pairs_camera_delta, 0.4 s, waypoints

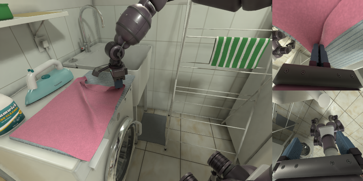R 808 -101 437, 2 82 58, 49 49 -72, 94. L -89 -28 671, 2 82 57, -33 -54 78, 3. Camera 1260, -2 -82 -58

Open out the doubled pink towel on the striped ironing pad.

R: position x=+0 y=+0 z=+0 | L: position x=-3 y=-16 z=-4 rotation rx=-0.1 ry=-0.1 rz=-0.1 grip=+3
